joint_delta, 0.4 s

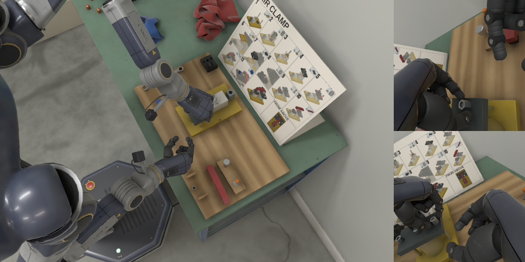R joints -18 -39 0 121 -12 -14 85, 373 -89 139, 50 73 -47, 83 -57 0, 10, tips 15 29 124, 15 64 125, 6 43 74, -10 40 66, -21 39 59. L joints 9 97 -130 96 40 -30 64, 465 -38 118, 18 12 -98, -53 85 0, 9, tips 15 -30 124, 16 -64 126, 7 -43 73, -10 -40 64, -22 -40 58. Torso joints 697. Base. Camera 267 -411 1049, 16 33 -93, 88 -48 -2

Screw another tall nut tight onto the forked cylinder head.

R500500500498500501500501t500501500i500500500m500500500r500500499l500500500 L402425588452563133774501t500500500i500500500m499500502r501500501l501500501 T501 B500500500
